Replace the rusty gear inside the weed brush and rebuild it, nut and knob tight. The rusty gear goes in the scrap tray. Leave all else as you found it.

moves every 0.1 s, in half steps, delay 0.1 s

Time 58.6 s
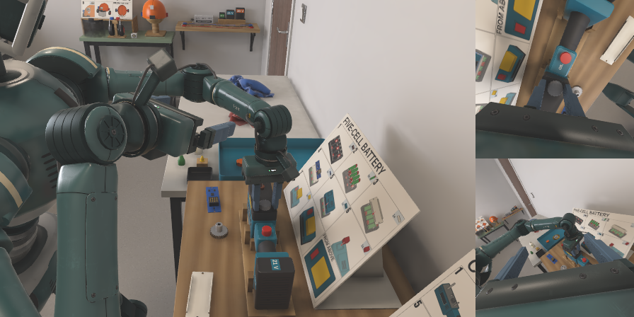C531 R486560383543526587588512453110e464607293 L522635422500600500400500501035e477582482

L500500500500620500500
L500500500500620500500
L500500500500620500500
L500500500500620500500
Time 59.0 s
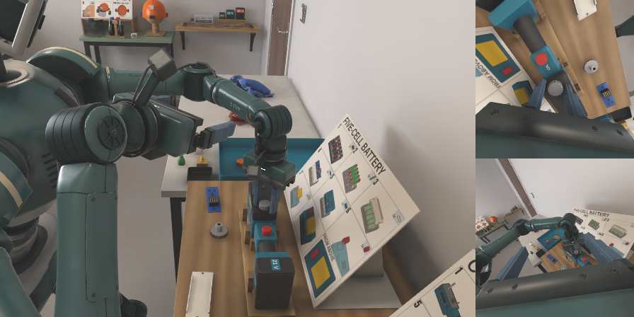C531 R486560383543526587588512453110e464607293 L522635422500600500438500579035e477581482

L500500500500610500465
L500500500500570500500
L500500500500526500500
hold
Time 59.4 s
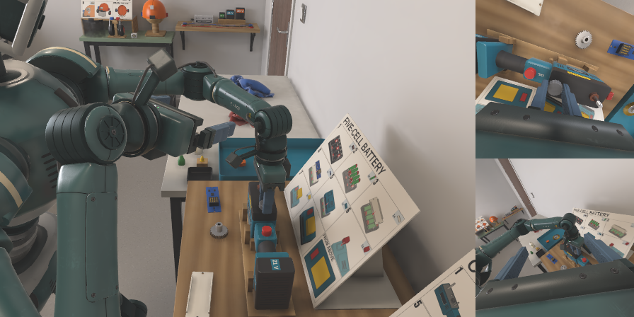C531 R486560383543526587588512453110e464607293 L522635422500600500487500599026e477581482

L500500500500492500500
L500500500500450500500
L500500500500406500500
L499500499500384500500e501494499
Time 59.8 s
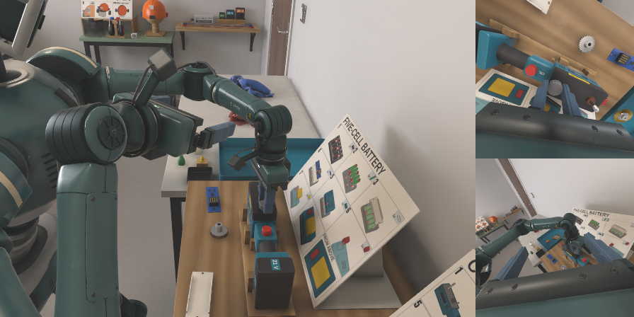C531 R486560383543526587588512453110e464607293 L522635422500600500453500589026e477581482

L500500497500380500500
L500500497500380500500
L500500497500380500500
L501500499500380500500
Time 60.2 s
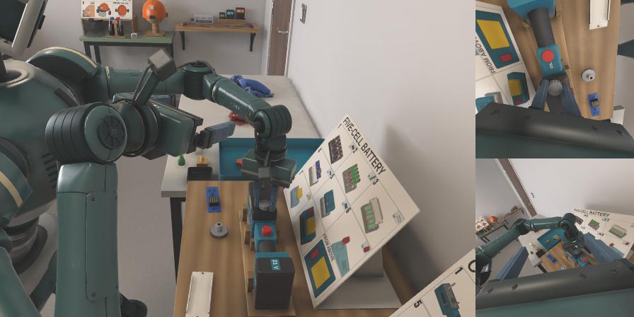C531 R486560383543526587588512453110e464607293 L522635422500600500402500519026e477581482

L501500499500380500500
L501500499500380500500
L501500499500380500500
L503500497500382500500
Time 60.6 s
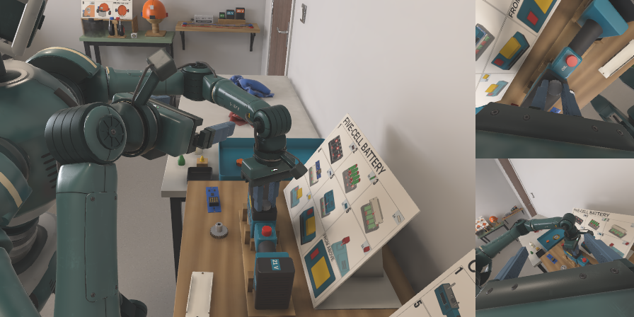C531 R486560383543526587588512453110e464607293 L521635422500600500423500436026e477582482

L503500497500380500500
L503500497500380500500
L503500497500380500500
L503500500499380499500
